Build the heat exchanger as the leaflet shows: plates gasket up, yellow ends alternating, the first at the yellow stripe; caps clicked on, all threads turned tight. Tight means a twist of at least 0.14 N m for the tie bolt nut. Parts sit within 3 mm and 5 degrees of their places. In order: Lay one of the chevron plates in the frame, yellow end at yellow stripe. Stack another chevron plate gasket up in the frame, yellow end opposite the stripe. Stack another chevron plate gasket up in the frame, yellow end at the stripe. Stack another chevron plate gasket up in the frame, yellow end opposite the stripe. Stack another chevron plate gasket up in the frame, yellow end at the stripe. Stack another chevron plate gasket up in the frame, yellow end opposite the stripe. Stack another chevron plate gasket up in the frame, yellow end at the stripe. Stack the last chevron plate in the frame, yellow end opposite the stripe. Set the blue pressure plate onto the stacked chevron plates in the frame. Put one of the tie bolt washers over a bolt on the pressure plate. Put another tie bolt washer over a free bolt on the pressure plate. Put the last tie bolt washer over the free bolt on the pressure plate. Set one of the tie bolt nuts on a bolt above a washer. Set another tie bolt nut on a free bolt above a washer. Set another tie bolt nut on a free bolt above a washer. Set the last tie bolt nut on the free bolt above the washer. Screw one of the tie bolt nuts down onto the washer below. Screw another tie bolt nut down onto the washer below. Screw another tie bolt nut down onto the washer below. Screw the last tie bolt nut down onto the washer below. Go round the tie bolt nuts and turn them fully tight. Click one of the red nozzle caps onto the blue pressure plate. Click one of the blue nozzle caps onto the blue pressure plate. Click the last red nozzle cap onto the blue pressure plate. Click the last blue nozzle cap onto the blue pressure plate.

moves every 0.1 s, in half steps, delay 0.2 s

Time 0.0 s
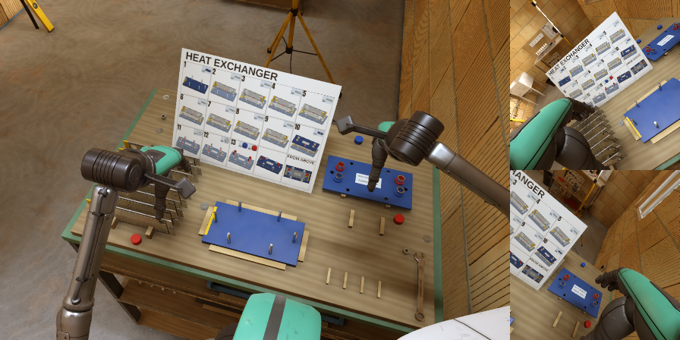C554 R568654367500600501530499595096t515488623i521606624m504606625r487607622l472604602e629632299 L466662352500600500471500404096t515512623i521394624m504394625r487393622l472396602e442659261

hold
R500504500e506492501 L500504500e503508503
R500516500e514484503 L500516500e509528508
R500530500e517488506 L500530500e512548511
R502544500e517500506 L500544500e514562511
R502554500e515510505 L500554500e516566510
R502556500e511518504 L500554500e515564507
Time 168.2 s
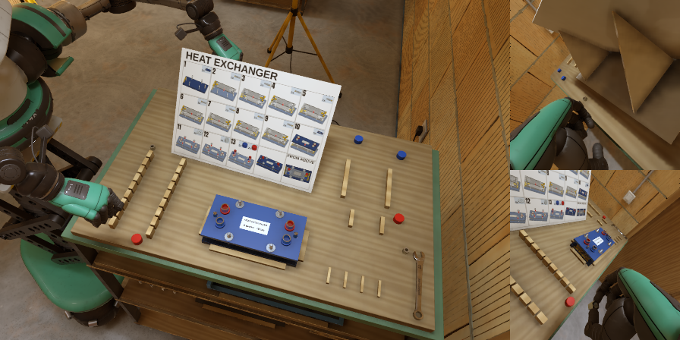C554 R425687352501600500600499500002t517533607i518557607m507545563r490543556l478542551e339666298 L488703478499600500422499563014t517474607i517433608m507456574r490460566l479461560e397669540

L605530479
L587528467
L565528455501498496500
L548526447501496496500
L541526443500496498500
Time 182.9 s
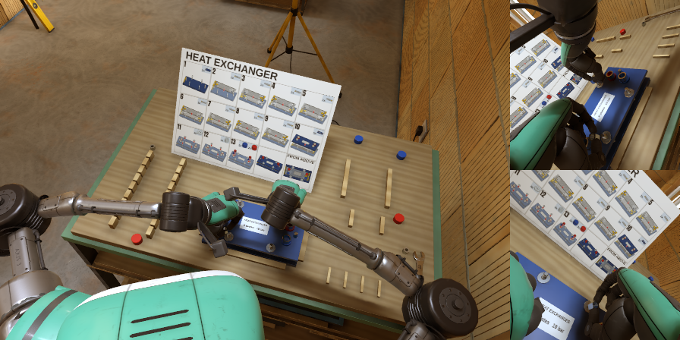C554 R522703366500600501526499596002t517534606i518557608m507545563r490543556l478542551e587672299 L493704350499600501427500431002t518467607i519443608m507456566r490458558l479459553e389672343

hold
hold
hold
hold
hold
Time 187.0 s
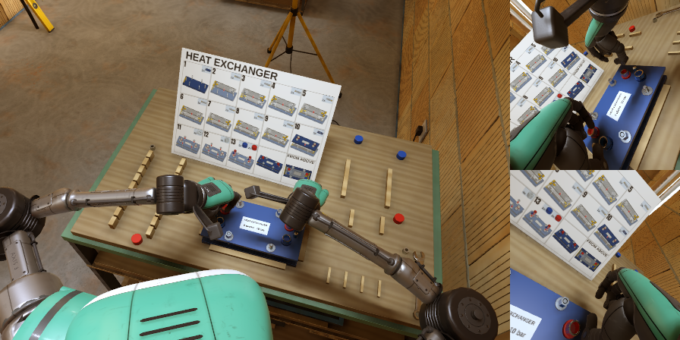C554 R541700365505600503540495592014t518526606i517567608m507544572r490541562l478540557e597670291 L486697362498600503428500431014t517474606i518433608m506457572r490459563l478461556e385670338

R629498470497538503500r500500502e539496420 L415494600
R629500470498538502500r500500502l500500501e530494425 L415500602498500500500r500500502l501500502
R629502470498536502500e524494427 L413500602
R625508471500536502500e519496430 L413500602500500498500r500501501
R618520472500534502500l501499501e513498437 L415500600
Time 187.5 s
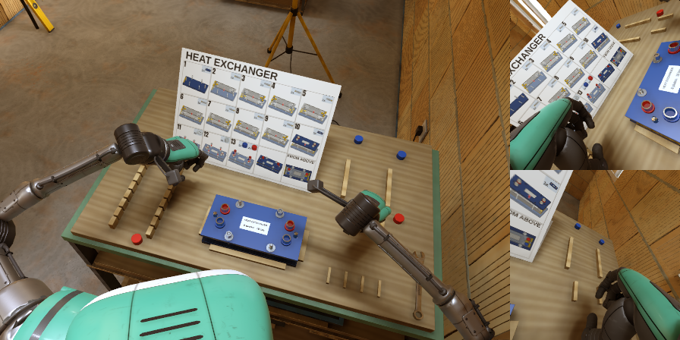C554 R575700357502600501568497573014t518526606i517567608m507544574r490541565l478540559e606669270 L464695389499600501428500431014t517474606i518433608m506457574r490459566l479461559e376669330

R605544475500530502500 L418504599
R591568478500526502500 L420512595
R569576482498520500500 L429536585500500500500
R552568487498516500500 L439560575
R526542493 L451582559
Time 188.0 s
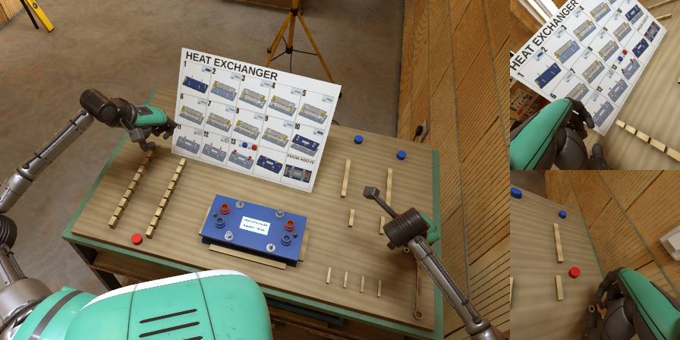C554 R601713350500600500585500553014t518526606i517567608m507544574r490541566l479539560e609670256 L444699414500600500427500431014t517474606i518433608m506457574r490460566l479461559e378671332

L460590545
L473576531e507516504
L484550519
L494522509
hold
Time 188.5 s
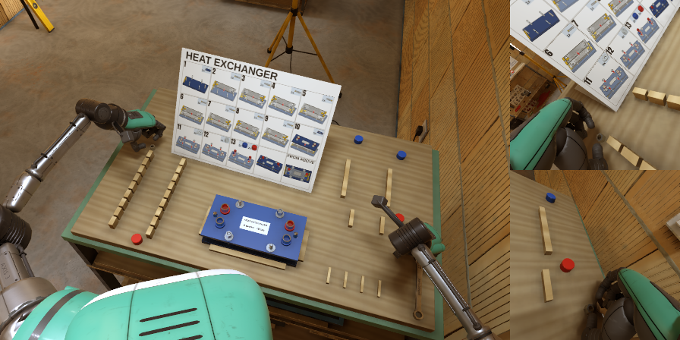C554 R604718350500600500586500550014t518526606i517567608m507544574r490541566l479539560e609671255 L435718426501600500427501431014t517474606i518433608m506457574r490460566l479461559e381676334

hold
hold
hold
hold
R500498500502488500500 L502504500500502500500
R500498498502474500500 L505508503500506502500
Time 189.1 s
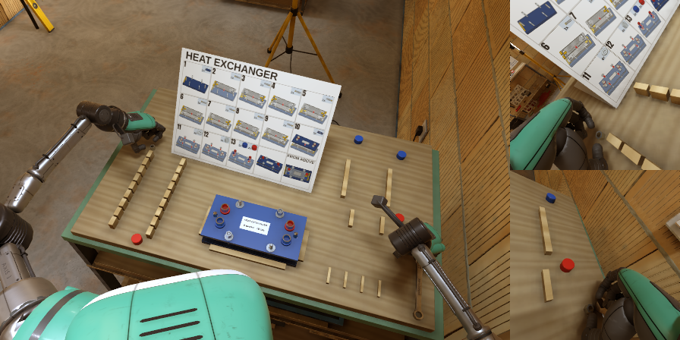C554 R604718350500600500586500550014t518526606i517567608m507544574r490541566l479539560e609671255 L435719426500600501427501431014t517474606i518433608m506457574r490460566l479461559e381676334

R500502498500458500500 L507516506500506502500
R500506498500448500500 L507522506500506502500t501497500i500503500
R500514498502454502500 L503522503t501495500i501505500
R500518498502470502500t500503500i500497500 L500516500i500505500
R500520500500486500500t500505500i501495500 L500508500t500497500i500505500
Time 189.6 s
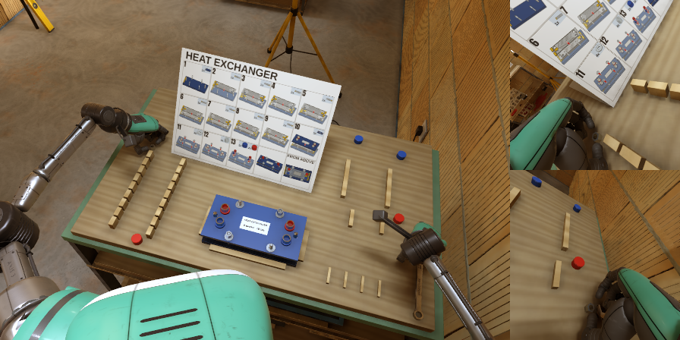C554 R604719349501600500566499575014t518526606i517567608m507544574r490541566l479539560e609670248 L436723427499600500424499434012t517473606i518434608m506457574r490460566l479461559e383677336

R500516500 Lt500498500i500505500
R500510500t500503500i501495500 Lt500498500i501505500
Rt500502500i500495500 Lt500498500i501506500
Rt500502500i500495500 L500494498t500497500i501506500
Rt500502500i500495500 L500486498t500500499i500502498
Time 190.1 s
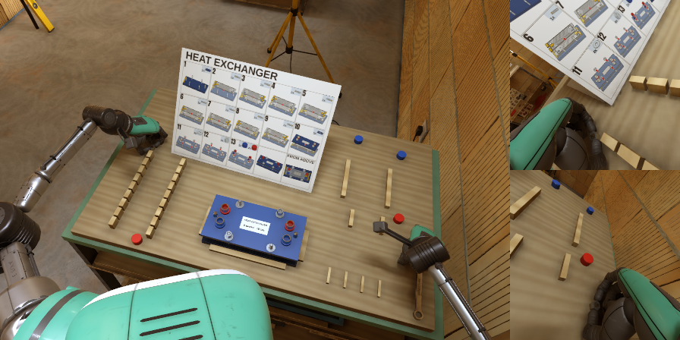C554 R604723350500600500559499581005t518531606i518560608m507544574r490541566l479539560e609669246 L436724427499600500424499434003t518468607i519442609m506457574r490460566l479461559e384678336

R500496500t500502500i500497500 L505466495t500497498i500503497m500500498r500499498l500500498
R498490500t500501499i500498499 L515442489500496500500t501494496i501505495m500500497r500500497
R492470500500498500500t501503498i501496497m500500498r500500498l500500498 L527416479500492498500i501505497m500500497l501500497
R482450498500494500500t500505497i501495496m500500497r500500497 L539400470500490498500t500494498i501507497m500500497r500500497
R465424499500488500500m500500497l501500497 L552402460498488500500m500500497r500500497l501500498
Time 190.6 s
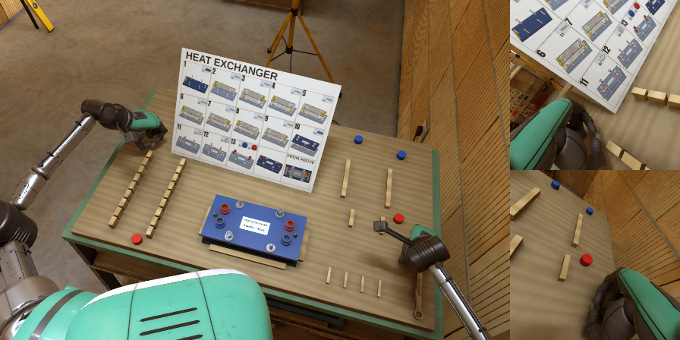C554 R603720350500600500558500581003t518533606i518557608m507544573r490541565l479539559e609669246 L439713425499600501426500432002t518466606i518442608m506457572r491460563l479460557e382675335

R447412497500484500500t500506498i501493497m500500497r500500497 L564418450498484500500m500500497l500500498e496470499
R423416498500476500500m500500497r500500497l501501497 L581448438500480500500m500500497r499500497l500500498
R405434496500472502500m500500497 L593474428500478500500
R389462495500466502500m500500497r500500497l500500498 L601492421498476500500m500500497r500499497l500500498
R378484494500462502500m500500497l500500498e502496531 L605498420498474500500
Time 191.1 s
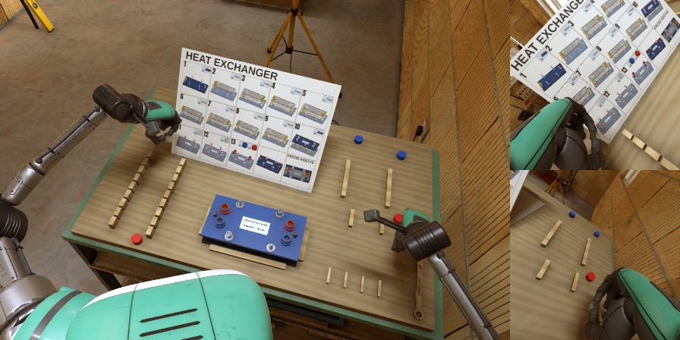C554 R587701349500600501543499590002t518534606i518557609m507544568r491540561l479540555e609667248 L457695410499600501438500422002t517466606i518443609m506456567r490460560l479460554e381669335

R371496493500460500500m500500497r499501497l500500498 L607500419498474500500m500500497r500499498l500499498e540492531
R369498492500460500500 L605502420498474500500e550490535
R367500492500460502500m500501497l500501498 L603506420498474500500e563492540
R369500492500460502500 L601516421498474500500m500499499r500499499l500499499
R369504492500460502500r500501499l500501499 L590530431500478500500
